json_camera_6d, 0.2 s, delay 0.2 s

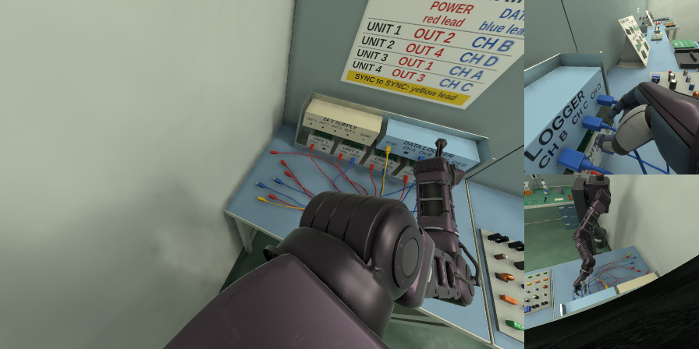R 596 -16 612, 33 -16 93, 89 37 -26, 16, tips 13 20 104, 13 59 105, 5 36 62, -8 34 55, -18 33 48. Base. Head -45 55. Camera 1525, 0 -57 -82
{"arm": {"position": [0.596, -0.016, 0.612], "rotation": [0.302, -0.914, -0.270, 0.893, 0.370, -0.256], "gripper": 0.016, "thumb": [0.013, 0.020, 0.104], "index": [0.013, 0.059, 0.105], "middle": [0.005, 0.036, 0.062], "ring": [-0.008, 0.034, 0.055], "little": [-0.018, 0.033, 0.048]}, "base": [0.000, 0.000, 0.000], "head": [-0.784, 0.961]}

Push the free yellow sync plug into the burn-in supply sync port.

{"arm": {"position": [0.565, 0.003, 0.580], "rotation": [0.272, -0.926, -0.261, 0.915, 0.332, -0.228], "gripper": 0.015, "thumb": [0.013, 0.020, 0.104], "index": [0.013, 0.060, 0.105], "middle": [0.005, 0.037, 0.062], "ring": [-0.008, 0.034, 0.055], "little": [-0.018, 0.033, 0.049]}, "base": [0.000, 0.000, 0.001], "head": [-0.782, 0.961]}
